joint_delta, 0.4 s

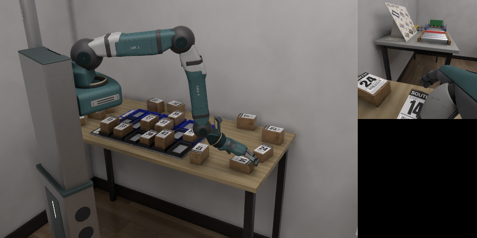R joints 38 77 97 -44 53, 543 -331 58, 59 15 -79, 21 -98 -3, 96, tips 15 -19 119, 21 111 122, 4 112 123. Torso joints 862. Base. Camera -513 -1248 851, 57 72 -40, 78 -63 -3

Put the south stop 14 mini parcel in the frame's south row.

R500519482499500500t500508504i500493504m500491503 B500500500
